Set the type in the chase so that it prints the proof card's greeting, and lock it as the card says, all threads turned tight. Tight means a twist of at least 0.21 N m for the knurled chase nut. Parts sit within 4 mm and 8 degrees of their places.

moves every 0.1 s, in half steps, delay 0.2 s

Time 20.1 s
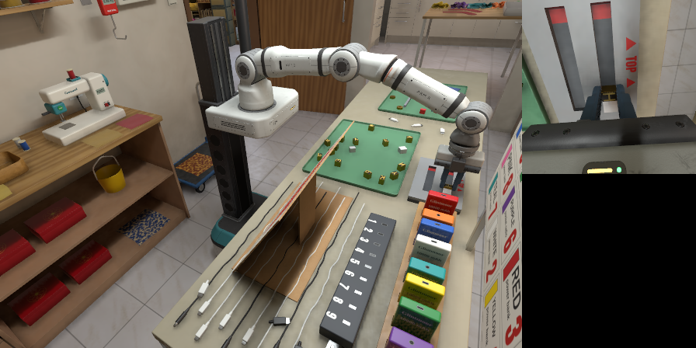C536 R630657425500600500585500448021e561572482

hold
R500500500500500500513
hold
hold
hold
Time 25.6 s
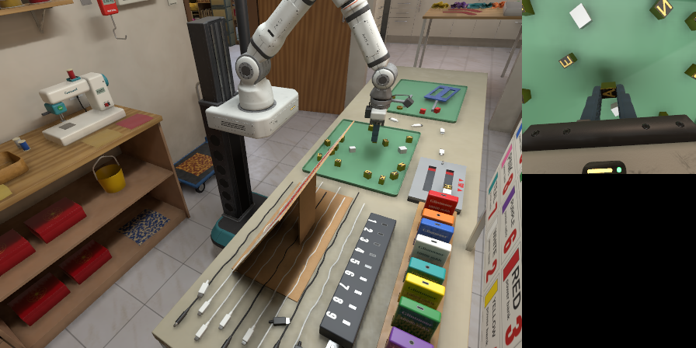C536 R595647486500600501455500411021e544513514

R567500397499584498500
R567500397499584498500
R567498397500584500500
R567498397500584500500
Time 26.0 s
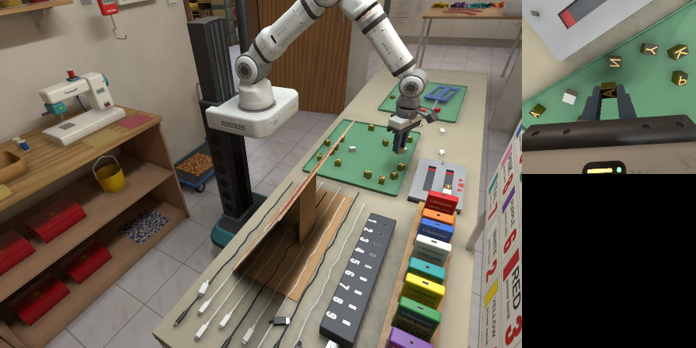C536 R609647465500600501412500452021e550524503

R568500399499584498500
R568502399497582499500
R561506408497576499500
R552512420499566498500
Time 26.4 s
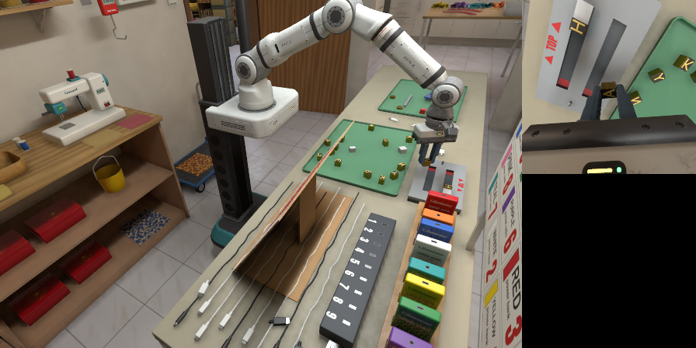C536 R623647444500600501400500510021e556540493

R534516447499548498500
R519516470499530498500
R510508489
hold
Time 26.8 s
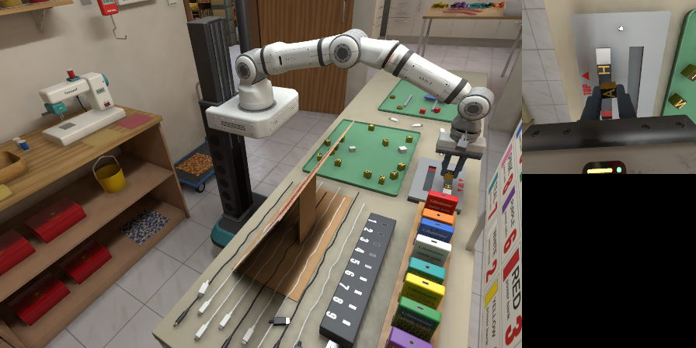C536 R632650430500600501413499549021e561563485

hold
hold
hold
R499510498
R499520498
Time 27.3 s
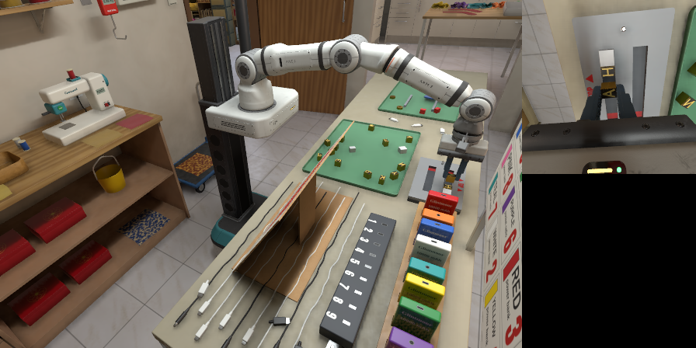C536 R633651429500600500415500552021e562567484

R496524498
R499518498
R497514499
R499514498
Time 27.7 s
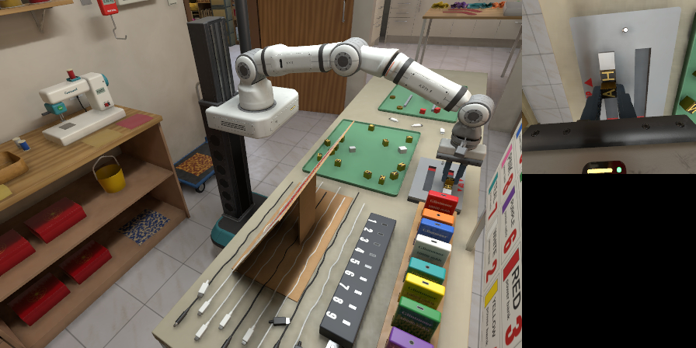C536 R633655429500600500415500552021e562569484

R498510497
R498508497
R498502497
hold
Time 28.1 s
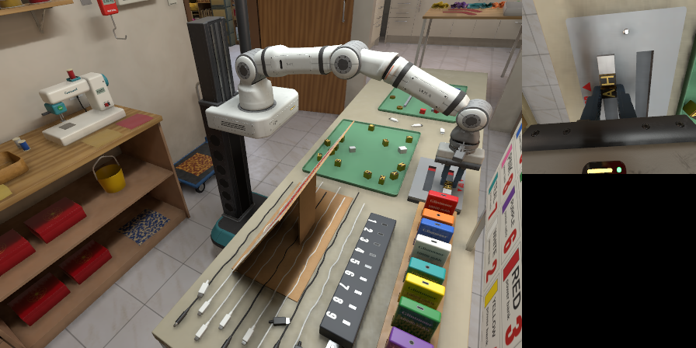C536 R632657429500600500415500552021e562571483

R499498498
hold
hold
R500500500500502500513
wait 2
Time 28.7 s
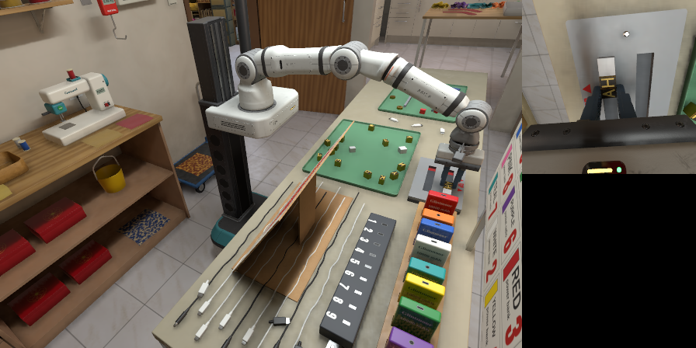C536 R632658428500600500415500552021e562571483

hold
hold
hold
R498492501
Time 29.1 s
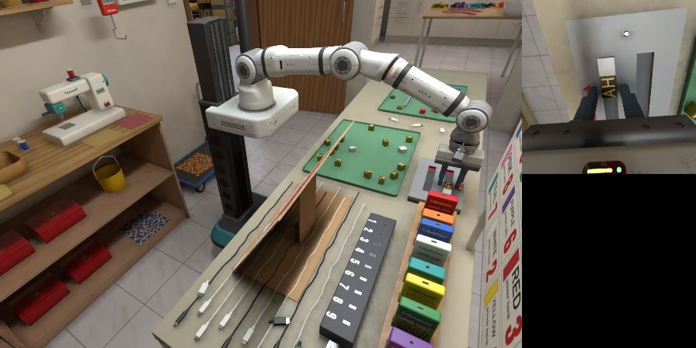C536 R632658428500600500415500553034e562572483

R496480500
R479468508500502500500
R453460519500508500500
R423464534500516500500
R398478544500522500500
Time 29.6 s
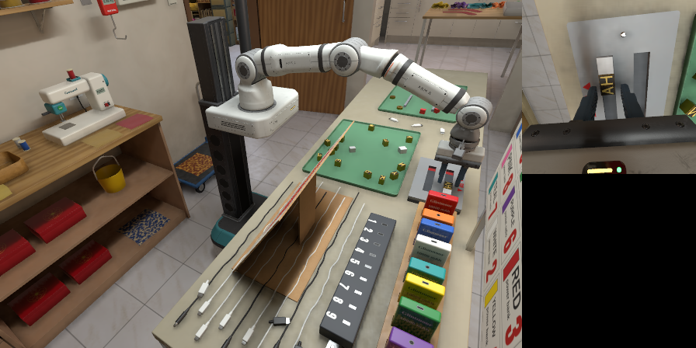C536 R631655429500600500415500553034e561567483

R387492549500524500500
R384498551500526500500
R382500552501528502500
R382502552501528502500
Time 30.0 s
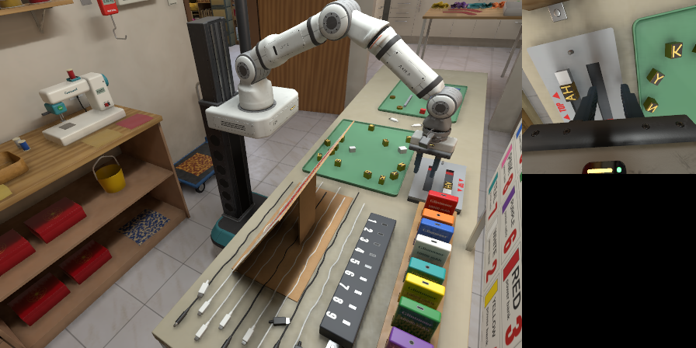C536 R612650436501600500423501564034e552540487

R389508548501526502500
R400514543501522502500
R424518533501518502500
R454520520501512502500
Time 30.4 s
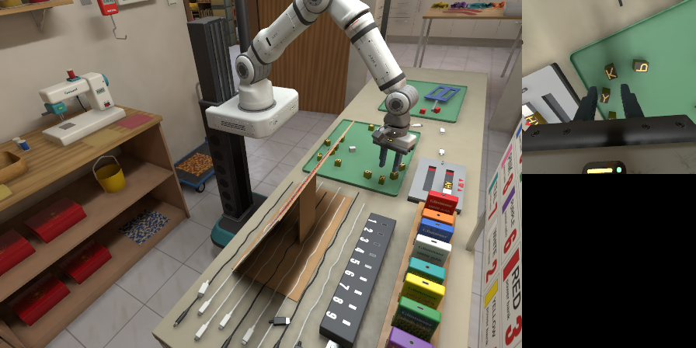C536 R588650446501600499437501578034e541524491

R479516508501506502500
R492510502
R498502501
hold
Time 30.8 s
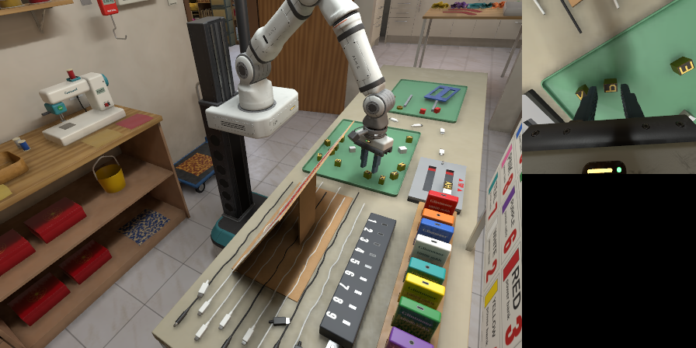C536 R577654451500600500445500583034e537521491

hold
R500510500500502500500
R497522499
R497528499
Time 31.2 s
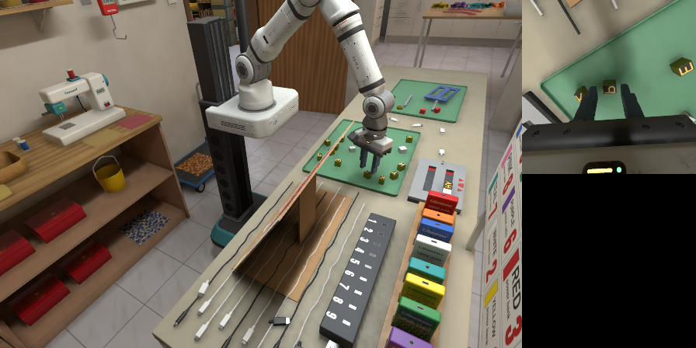C536 R577654451500600500445500583034e537521491

R498526501
R498516501
R500506500
R500500500
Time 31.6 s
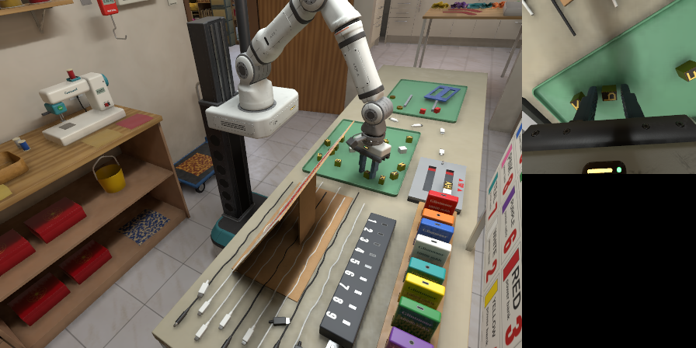C536 R577659451500600500445500584034e539524489

R500500500500500500482
hold
hold
hold
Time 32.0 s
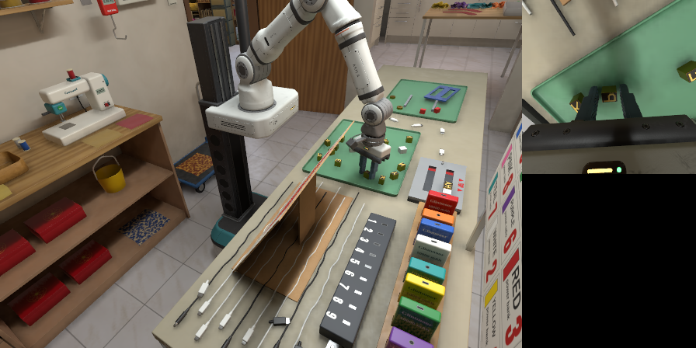C536 R577660451500600500445500584027e539524489

hold
R500500500500500500494
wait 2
R500486500
R504472500500498500500
R512456497500480500500
R520452495500460500500
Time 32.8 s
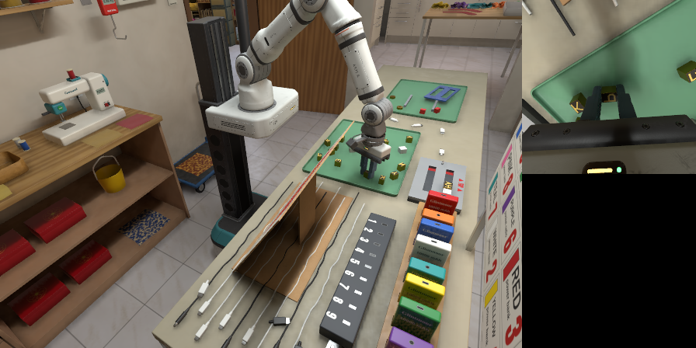C536 R577659451500600500445500584022e539524489

R531458489500438500500
R538468486500422500500
R545478485500414500500
R549486485500414500500
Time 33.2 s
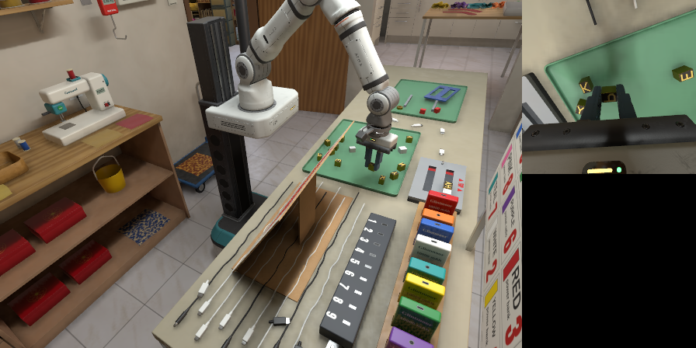C536 R580650450500600500426500567022e538520492

R551492484500414500500
R551498484500414500500
R551498484500414500500
R549500485500414500500
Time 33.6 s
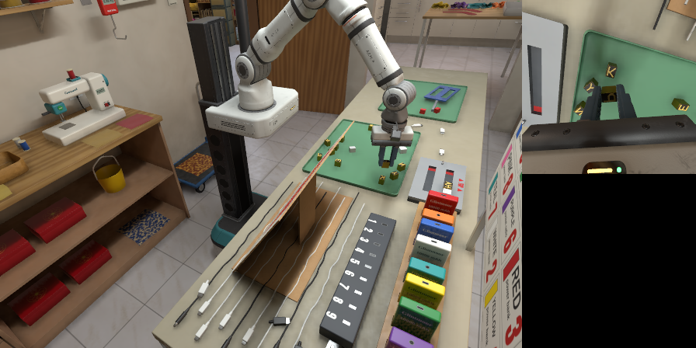C536 R590647447500600500401500512022e541523492

R549498485500414500500
R549500485500414500500
R551498484500414500500
R551500484499412498500
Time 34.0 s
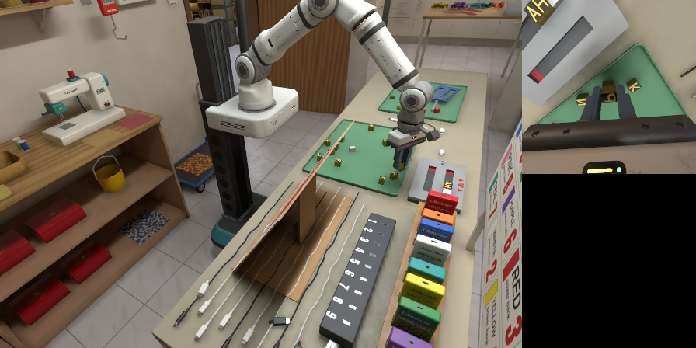C536 R601647444500600500412500453022e546529491

R550500482499412498500
R549498485498414501500
R549498485498414501500
R551500484500414500500
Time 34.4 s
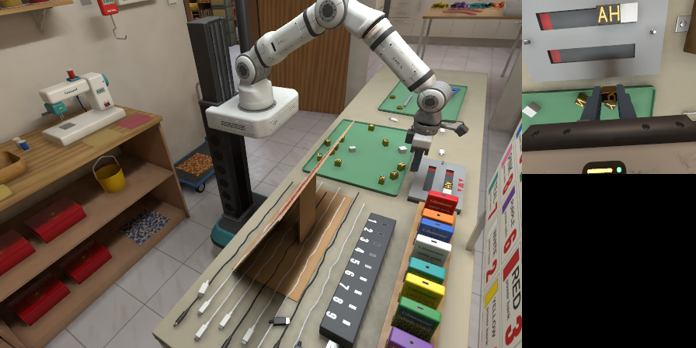C536 R611647440500600500456501410022e551537489

R550502482500414500500
R550502482500414500500
R549502485499412498500
R547504486499414498500
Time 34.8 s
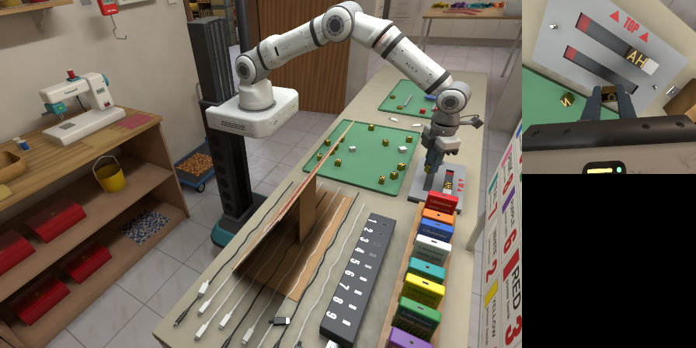C536 R622647437500600500515501401022e556546488

R543510486500422500500
R538514489498432501500
R525514492500450500500
R511508496499468498500
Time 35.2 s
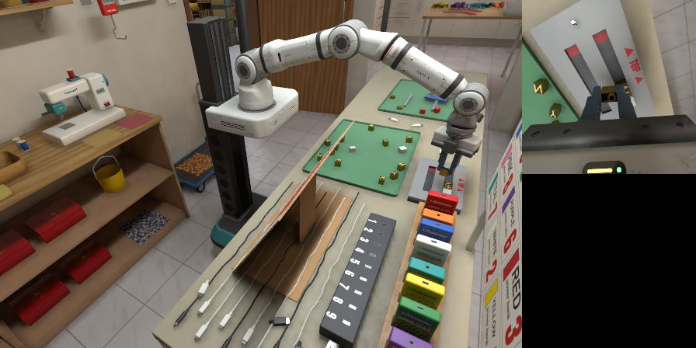C536 R631648434500600501568501427022e561559486

R502504499499486498500
R500500500
R500500500500498500500
hold
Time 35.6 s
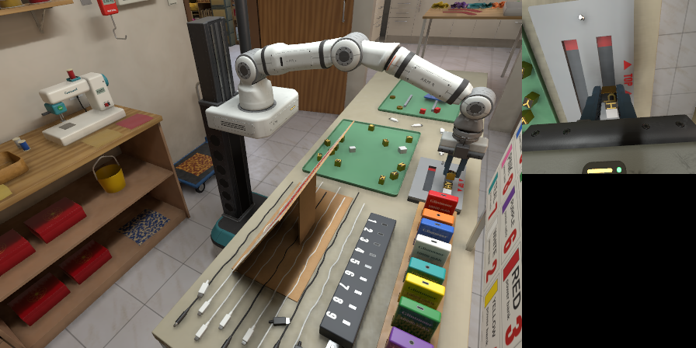C536 R635651433500600500585500447022e563566486

hold
R498510501
R498520501
R498524501
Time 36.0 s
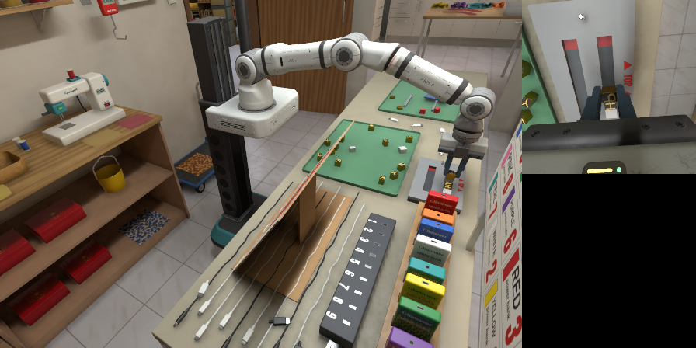C536 R635651433500600500585500448022e563566486

R500518500
R499514498
R498512497
R498510497
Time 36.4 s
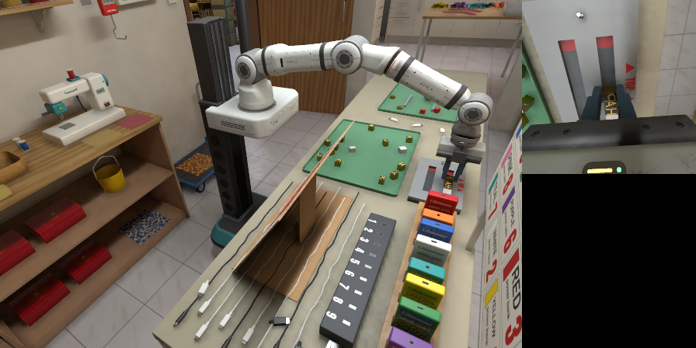C536 R635655433500600500585500448022e563568486

R496508498
hold
R497502499
R499500498
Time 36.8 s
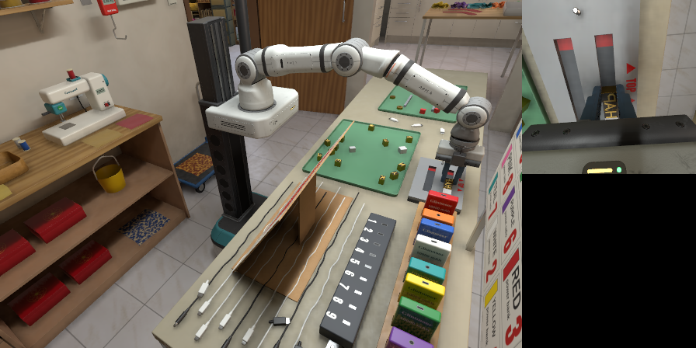C536 R635658432500600500585500448022e563570485

hold
hold
R499498498500500500513
hold
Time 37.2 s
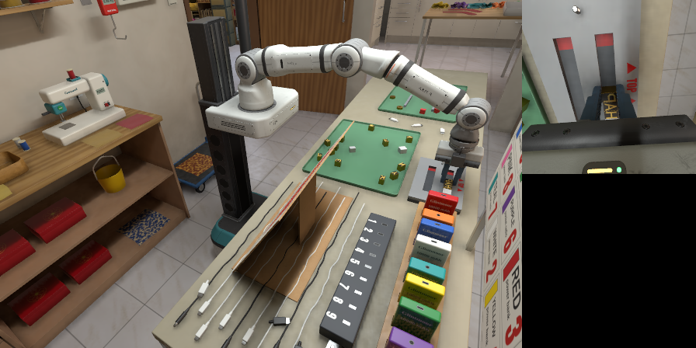C536 R634658432500600500585500448022e563570485

hold
hold
hold
hold
R498498501
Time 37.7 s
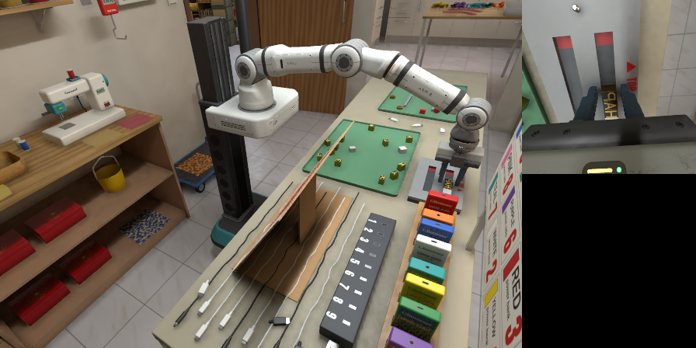C536 R634658432500600500585500448034e563570485

R497486502
R490474506500502500500
R466462520500512500500
R435460536500524500500
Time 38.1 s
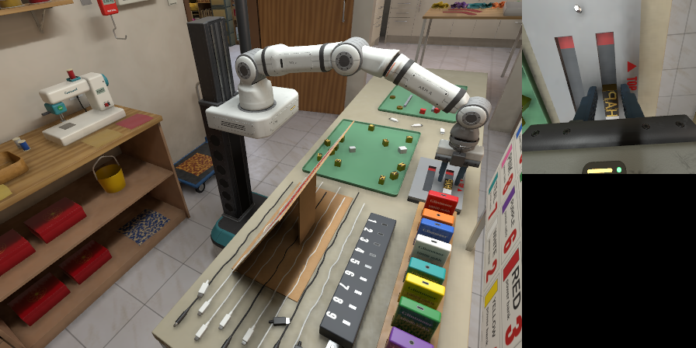C536 R634656432500600500585500448035e563569485

R408468553500536500500
R392486562501544502500
R386498566501548502500
R384500567501548502500
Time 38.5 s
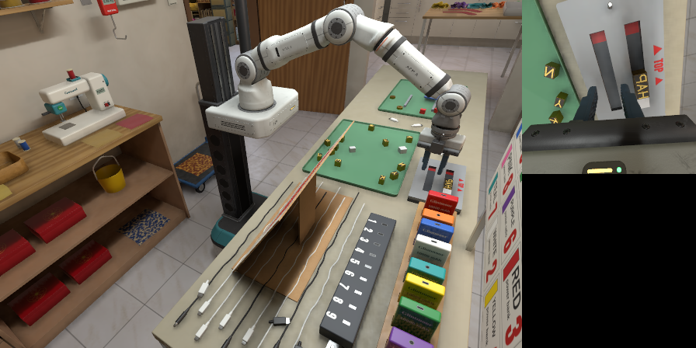C536 R620650440501600500574499432035e557547488

R382500568501548502500
R382502568501548502500
R384502567501550502500
R384500567503550501500
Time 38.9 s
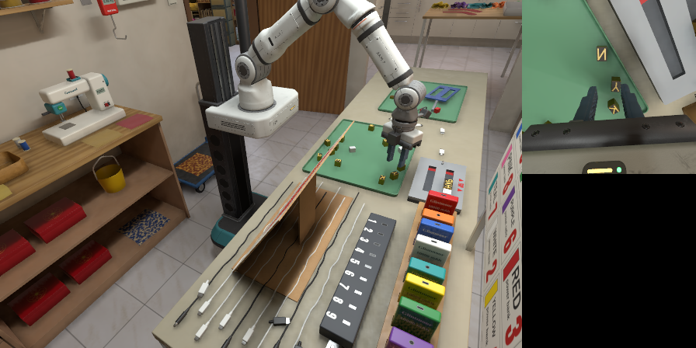C536 R596650454500600500547500411035e546526494

R383500565502548499500
R383502565500548500500
R384502567501548502500
R386502566501548502500
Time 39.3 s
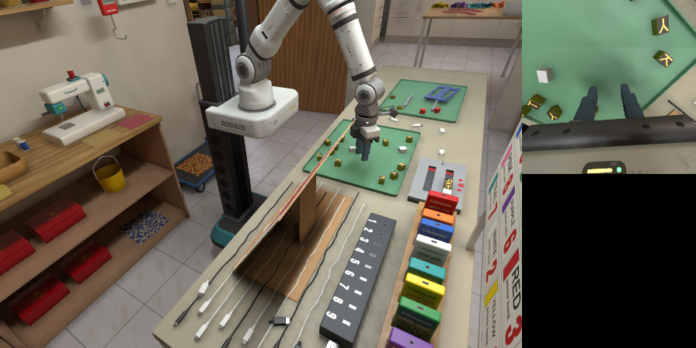C536 R572650467501600500513500401035e535513499

R395508558501544502500
R410514552501540502500
R440518536501528502500
R466520520501518502500
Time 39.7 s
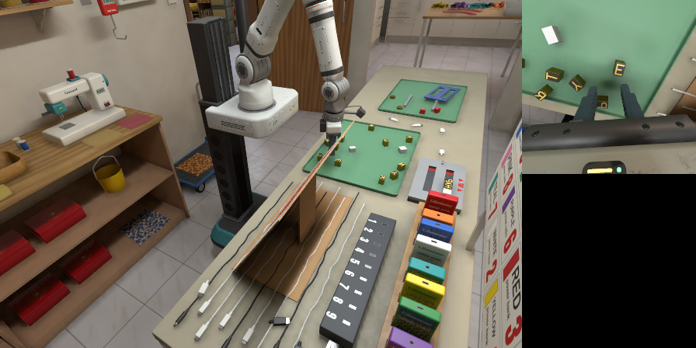C536 R549651479500600500480500402035e526505503

R485514506
hold
R500500500500500500500
hold
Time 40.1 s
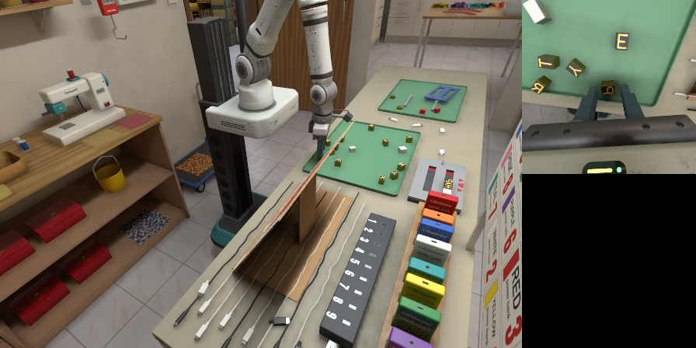C536 R542654483500600500469500405035e525506502

R501502502
R501510502
R502522503
R504528502
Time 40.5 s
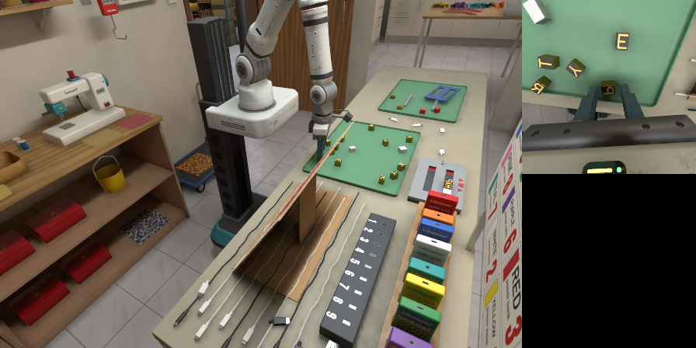C536 R542654483500600500469500405035e525506502

R503526501
R500514500
hold
hold
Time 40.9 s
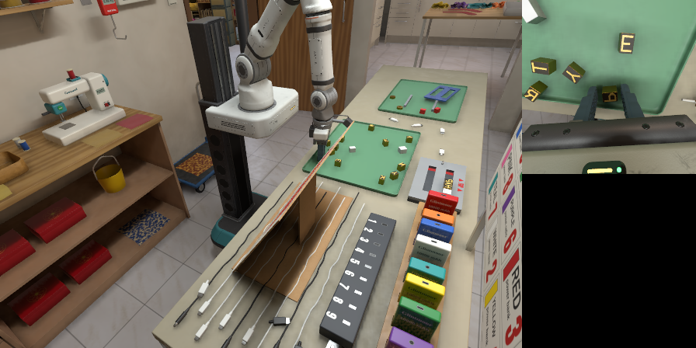C536 R543659484500600500469500405035e528509499

R500500500500500500482
hold
hold
R500500500
hold
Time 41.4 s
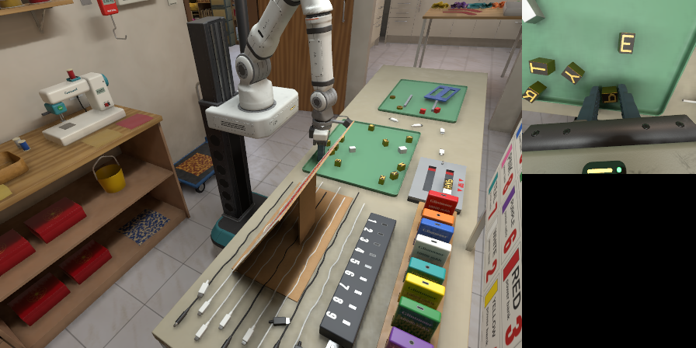C536 R543660484500600500469500405023e529510498

hold
R502486499500500500494
R505468497
R527446486499488498500
R552436474500476500500
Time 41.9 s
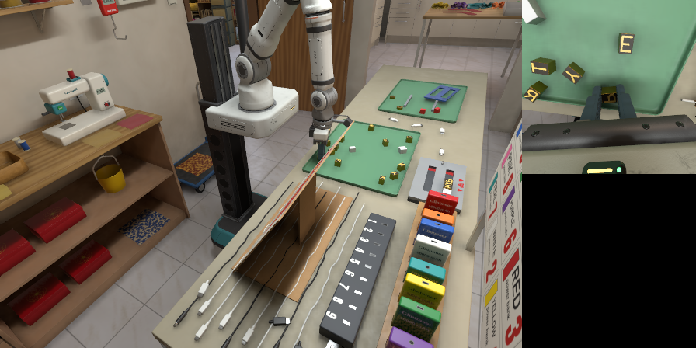C536 R543658483500600500469500405022e528509499

R586450456500464500500
R607476445500456500500
R619494438500452500500
R621498437500452500500
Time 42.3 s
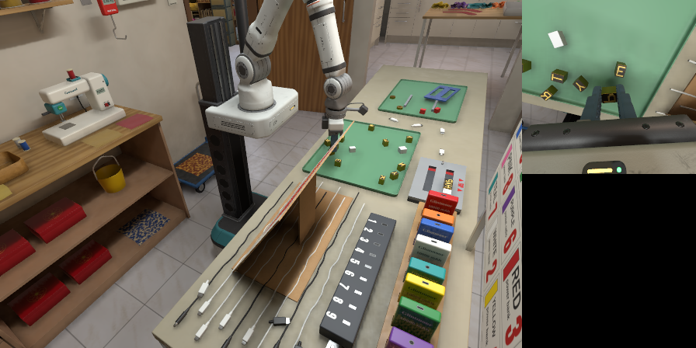C536 R556647477500600500488500401021e525504505

R621498437500452500500
R622498439499450498500
R622500439499450498500
R620498440499452498500
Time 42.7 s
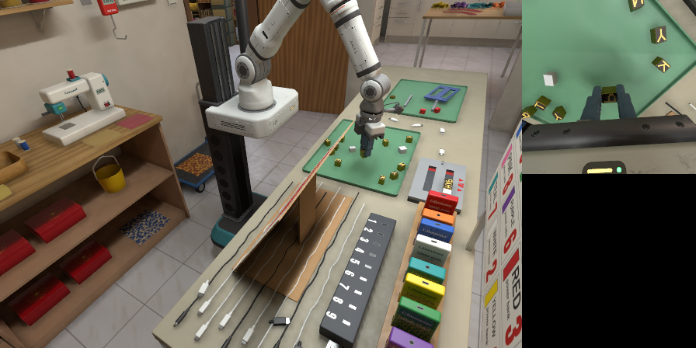C536 R581647464499600501522501403021e536513501

R619498438500452500500
R619498438500452500500
R621500437499452498500
R619502438499454498500
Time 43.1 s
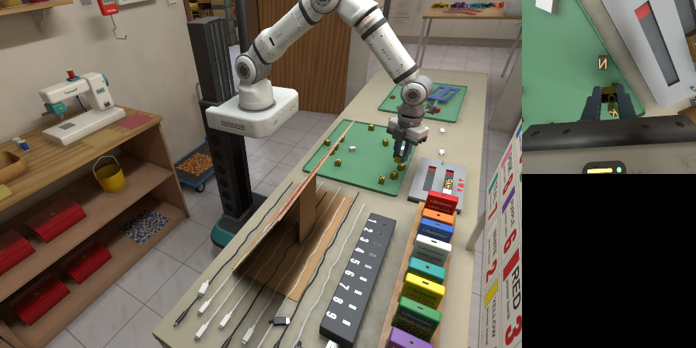C536 R606647452499600501555501416021e548527496

R610506442499456498500
R596510450499460498500
R567514465499472498500
R538518482499482498500
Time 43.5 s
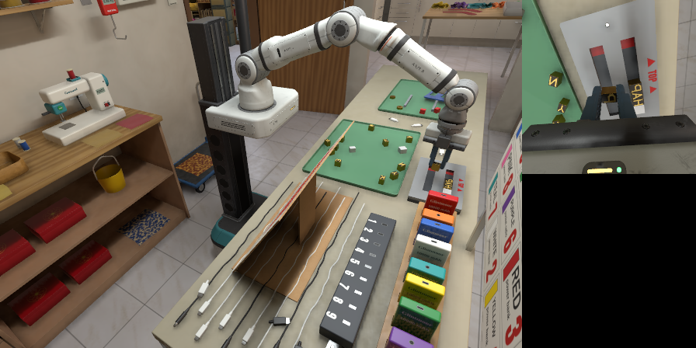C536 R629648440499600501579501438021e559549490

R515512491
hold
hold
hold
